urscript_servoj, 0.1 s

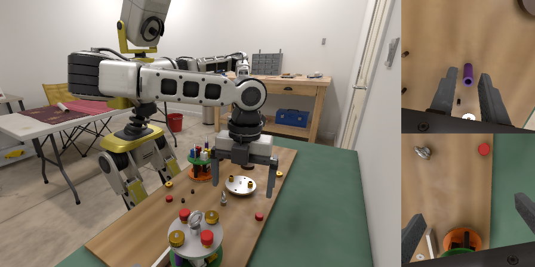R joints 99 30 -106 68 -78 82 -66, 559 -205 144, 0 0 -100, 98 20 0, 110. L joints 101 48 -121 115 -94 66 -22, 385 202 52, 0 0 -100, -100 -4 0, 27. Torso joints 376. Base. Camera 704 -578 424, -52 77 -36, 83 55 -2
servoj([1.7313, 0.5258, -1.8565, 1.1785, -1.3611, 1.4371, -1.1580]) # right
rq_move(0) # right
servoj([1.7551, 0.8462, -2.1121, 2.0132, -1.6359, 1.1548, -0.3837]) # left
rq_move(193) # left
set_torso([0.376])
set_base([0.000, 0.000, 0.0000])

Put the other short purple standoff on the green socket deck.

rq_move(255) # left
set_base([0.000, 0.000, 0.0001])
